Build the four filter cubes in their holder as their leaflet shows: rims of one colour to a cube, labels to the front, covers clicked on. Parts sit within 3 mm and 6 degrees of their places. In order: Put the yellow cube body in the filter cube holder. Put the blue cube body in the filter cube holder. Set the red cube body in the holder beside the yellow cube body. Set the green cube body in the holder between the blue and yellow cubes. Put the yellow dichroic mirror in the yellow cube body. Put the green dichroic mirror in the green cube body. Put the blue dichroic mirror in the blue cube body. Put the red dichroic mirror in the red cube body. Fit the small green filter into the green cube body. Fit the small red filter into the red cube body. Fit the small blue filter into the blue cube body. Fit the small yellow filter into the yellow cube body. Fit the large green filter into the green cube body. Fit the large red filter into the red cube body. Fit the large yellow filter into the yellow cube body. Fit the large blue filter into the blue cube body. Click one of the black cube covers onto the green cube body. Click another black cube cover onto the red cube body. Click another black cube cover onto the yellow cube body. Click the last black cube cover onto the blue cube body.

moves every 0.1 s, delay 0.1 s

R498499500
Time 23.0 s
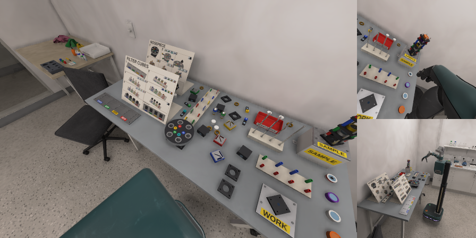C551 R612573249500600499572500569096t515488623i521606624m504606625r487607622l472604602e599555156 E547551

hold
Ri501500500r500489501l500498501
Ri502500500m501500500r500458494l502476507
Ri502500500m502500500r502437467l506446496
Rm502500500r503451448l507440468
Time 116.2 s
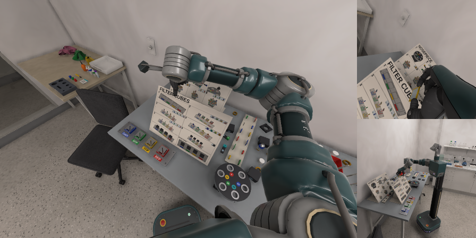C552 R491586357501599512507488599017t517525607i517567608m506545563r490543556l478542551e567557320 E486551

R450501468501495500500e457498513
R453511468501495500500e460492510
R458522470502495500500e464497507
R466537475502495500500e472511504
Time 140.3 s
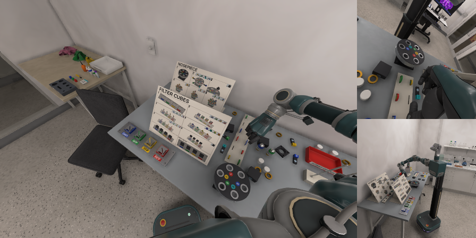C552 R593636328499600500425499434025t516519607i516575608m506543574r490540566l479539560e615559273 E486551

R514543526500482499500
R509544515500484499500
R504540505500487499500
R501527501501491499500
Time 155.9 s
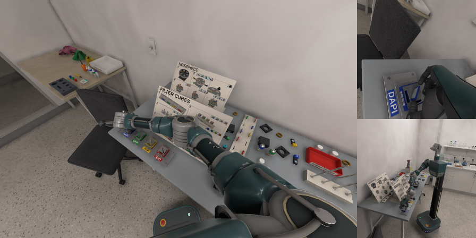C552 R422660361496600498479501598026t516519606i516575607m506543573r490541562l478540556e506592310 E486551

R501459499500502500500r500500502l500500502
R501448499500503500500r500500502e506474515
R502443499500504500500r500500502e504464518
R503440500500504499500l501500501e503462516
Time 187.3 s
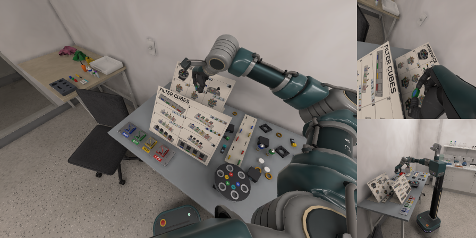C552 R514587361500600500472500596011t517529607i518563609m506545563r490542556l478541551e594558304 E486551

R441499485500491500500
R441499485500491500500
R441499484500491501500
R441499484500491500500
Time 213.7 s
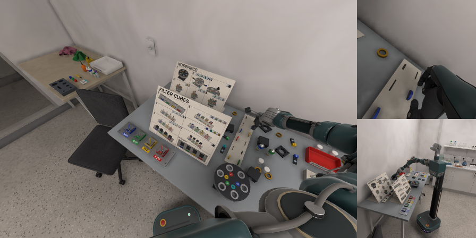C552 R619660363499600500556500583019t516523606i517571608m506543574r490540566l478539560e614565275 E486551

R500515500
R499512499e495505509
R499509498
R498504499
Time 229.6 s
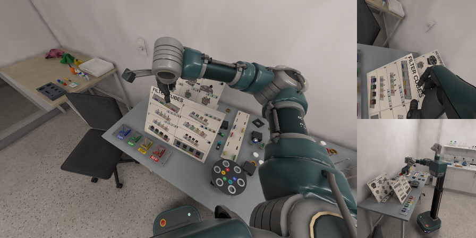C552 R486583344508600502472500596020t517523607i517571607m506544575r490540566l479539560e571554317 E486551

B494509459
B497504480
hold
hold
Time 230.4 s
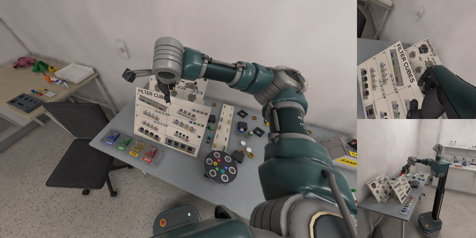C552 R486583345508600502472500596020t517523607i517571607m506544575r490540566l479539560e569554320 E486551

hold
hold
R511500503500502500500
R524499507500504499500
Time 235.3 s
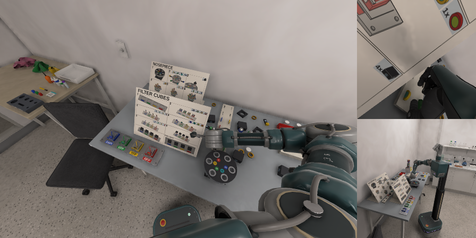C552 R553660332523597490537501593020t517523607i517571607m506544575r490540566l479539560e603577290 E486551

R499515498
R499512498
R499509498
hold
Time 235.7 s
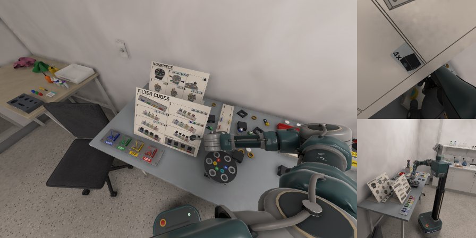C552 R553666331523597490537501593020t517523607i517571607m506544575r490540566l479539560e602580290 E486551

R500501499
hold
hold
hold
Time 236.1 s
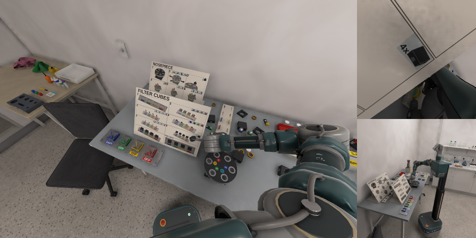C552 R553667331523597490537501593020t517523607i517571607m506544575r490540566l479539560e602580290 E486551

Rt501505499i501495500
hold
Rt500504500i500495500
Ri500495500
Rt500501500i500495500
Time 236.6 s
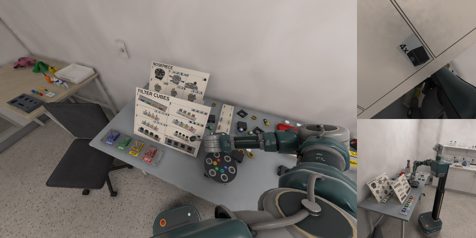C552 R553667331523597490537501593012t517528606i517565608m506544575r490540566l479539560e602580290 E486551

Rt500502500i500495500
Rt500499500i500499500
R499500499t500502498i500498498m500500498r500500498l500500498
Rt501505498i501495497m500500497r500500497l501500497
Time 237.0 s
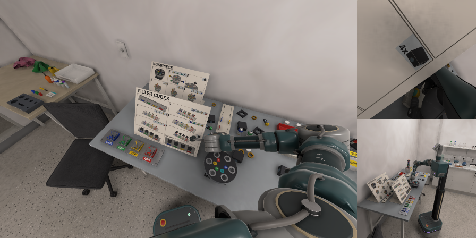C552 R553667331523597490537501593011t517527607i518563608m506544574r490540566l479539560e602580290 E486551

Rm500500497r500500497
Rt500506498i501493497m500500497r500500497l501501497
Rm500500497r500500497
Rm500500497r500500497l500500498
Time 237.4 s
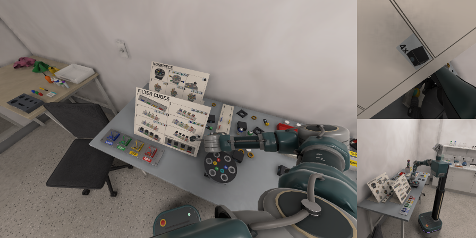C551 R553667331523597490537501593010t517529607i518563608m507544570r490540562l479539556e601580290 E486551

Rm500500497r500500497l500500498
hold
R499498499m500500497r500501497l500501498
R499490499
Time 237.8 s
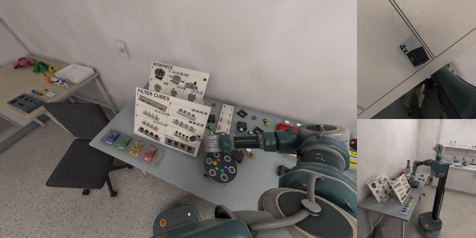C551 R553666331523597490537501593010t517529607i518563608m507544566r490540559l479540553e602580290 E486551

R499479499m500500497l500501498
R500464499
R500454499t501505497m500501498r500501499l500501499
R499445499500496500500
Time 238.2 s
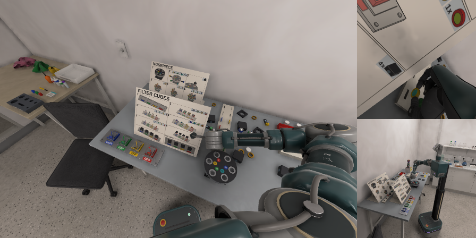C552 R553654331523597490537501593010t517529607i518563608m507544563r490541557l478541551e605575288 E486551

R498441499500492500500
R498438500500489500500r499501499
R497438501500488499500
R495439502500488499500
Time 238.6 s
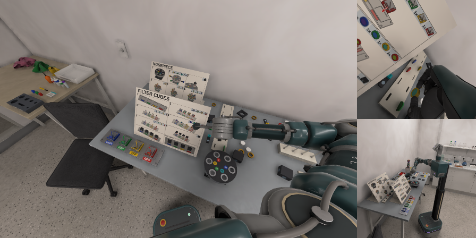C552 R553630332525597494524500597011t518529607i518563608m507545563r490542556l478542551e610565283 E486551

R493439503500489500500e508477490
R490439505499489500500
R487440507500489500500
R482443510500488500500
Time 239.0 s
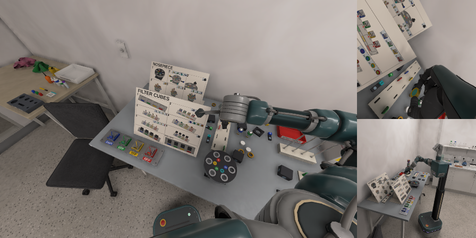C551 R549606334525597498509500600011t518529607i518563608m507545563r490542556l478542551e612558281 E486551

R477446513500488500500
R468456520499488500500
R460468525500489500500
R452482529500489500500
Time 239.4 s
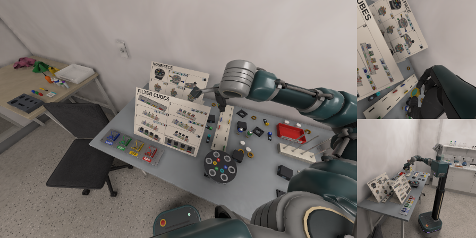C552 R535588344526597502490500600011t518529607i518563608m507545563r490542556l478542551e605556293 E486551

R448493529500489500500e465498540
R446499526500488500500
R445499522501488500500
R442499517501488500500
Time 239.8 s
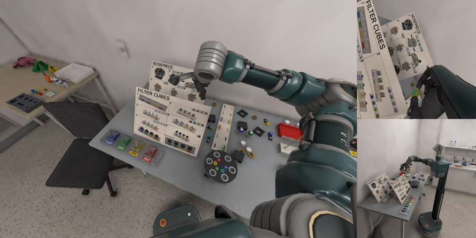C552 R517586353525597505476501597011t518529607i518563608m507545563r490542556l478542551e589554308 E486551

R440500512501489500500
R439500506501489500500t499505497r500501500
R439500500501489501500e458499521
R439500493501488501500e457498518
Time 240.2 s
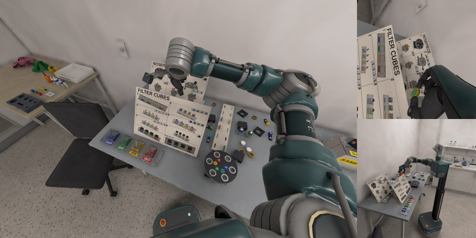C552 R494586357524597509461501592011t518529607i518564608m507545563r490543556l478542551e571555319 E486551

R440499486501488500500e457497516
R441500479500488500500
R443499475500488501500
R446499470500488501500
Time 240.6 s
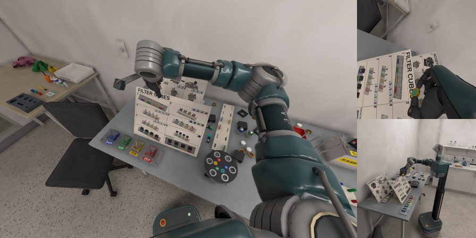C552 R470586351522597513447501585011t518529607i518564608m507545563r490543556l478542551e554554324 E486551

R448501467501489500500
R451508465501489500500e461500504
R455517465500488500500
R463532470500488501500
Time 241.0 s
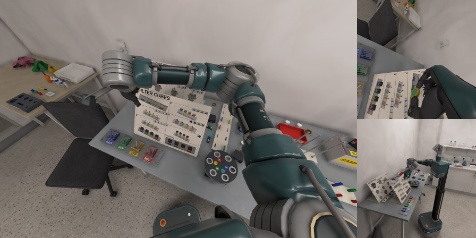C552 R451589338520596517434500575011t518529607i518564608m507545563r490543556l478542551e538554326 E486551

R472545476500488501500
R480554483500489500500
R485557487500489500500
R489559490500488500500e501530495
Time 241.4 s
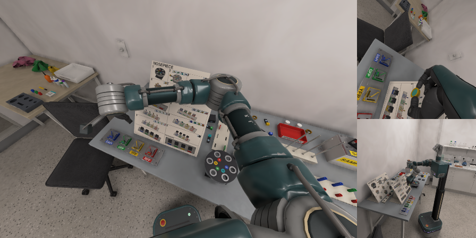C552 R442609331517596520423501564011t518529607i518564608m507545563r490543556l478542551e533566325 E486551

R492560492500488501500e505529494
R494560494501488501500e506529493
R496561495500488500500e506531492
R497560497500489500500e505529491
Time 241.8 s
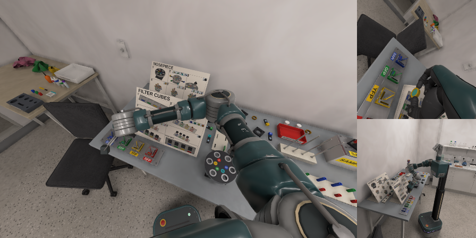C552 R439634329513597522413501550011t518529607i518564608m507545563r490543556l478542551e534578322 E486551

R498557498500490500500e505526491
R499548498501491501500e504521492
R500536499501493501500
R500520499500496500500
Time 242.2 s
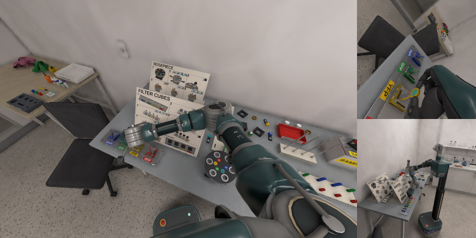C552 R438653328510597524408500539011t518529607i518564608m507545563r490543556l478542551e535587319 E486551

R500508499500498500500
R499500499
hold
hold
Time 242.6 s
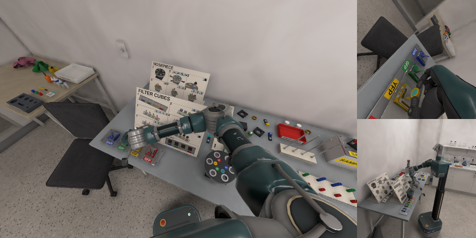C552 R438656328510597524407500537011t518529607i518564608m507545563r490543556l478542551e536588319 E486551

R499500497499501500500
R499502495498502501500
R499504494498502501500
R499506495499502500500
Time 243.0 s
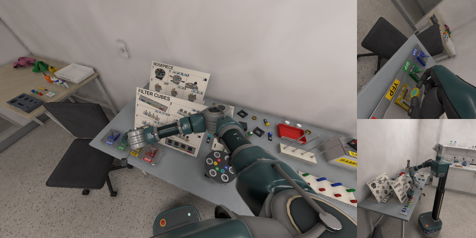C552 R438656327509597522408500539011t518529607i518564608m507545563r490543556l478542551e536589318 E486551

R499508497
R499509498
R500508499
R500505499
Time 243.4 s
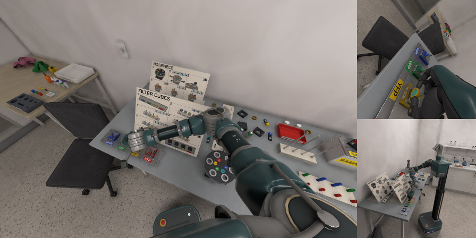C552 R438660327510597521408501540011t518529607i518564608m507545563r490543556l478542551e535591317 E486551

R500503499
R499502499
R499502499
R499502499
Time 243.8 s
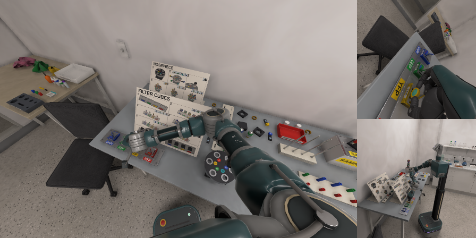C552 R438661327510597521408500540011t518529607i518564608m507545563r490543556l478542551e535592317 E486551

hold
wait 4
R500500498
hold
Rt498505497
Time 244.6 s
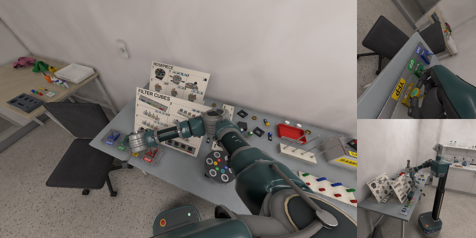C552 R438661327510597521408500540011t518529607i518564608m507545563r490543556l478542551e535592317 E486551

hold
hold
R499502499
R499504499
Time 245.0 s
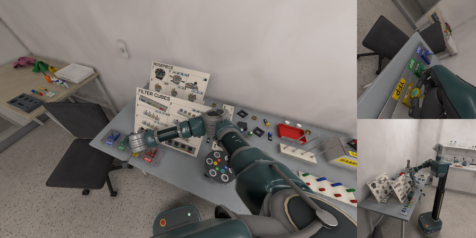C552 R438661327510597521408500540010t516529607i518564608m507545563r490543556l478542551e535592317 E486551

R499505499
R500504499
hold
R500501499
